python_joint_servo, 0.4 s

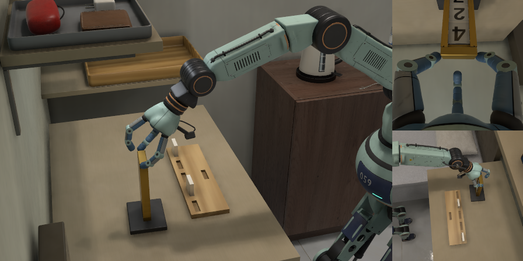R joints 8 42 60 -7 29 -48, 771 -126 1041, 63 -16 -76, 58 75 32, 55, tips 0 -44 147, 40 25 147, -13 7 139. Torso joints 262. Camera 1110 960 1729, -37 -79 -49, -90 43 -1
arm.servo_j([0.138, 0.727, 1.054, -0.120, 0.515, -0.846])
arm.gripper.move(0.055)
arm.move_thumb(0.000, -0.044, 0.147)
arm.move_index(0.040, 0.025, 0.147)
arm.move_middle(-0.013, 0.007, 0.139)
torso.move(0.262)

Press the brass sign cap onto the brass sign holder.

arm.servo_j([0.136, 0.728, 1.052, -0.133, 0.518, -0.837])
arm.gripper.move(0.100)
arm.move_thumb(0.000, -0.058, 0.147)
arm.move_index(0.051, 0.029, 0.147)
arm.move_middle(-0.049, 0.028, 0.146)
